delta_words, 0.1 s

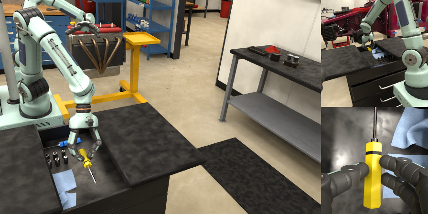R -251 741 895, 9 90 -43, -87 -14 -48, 15, tips 0 -19 175, 15 16 177, -15 20 178. L -439 461 1714, 13 7 -99, -99 1 -13, 152, tips 0 92 177, 15 -91 178, -15 -91 178. Camera 1748, 4 48 88, 100 -8 0

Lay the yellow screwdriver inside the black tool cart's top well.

R left 1 down 41 tipnear 2 tipright 2 close 15t500529485i500481492m500473487 L right 0
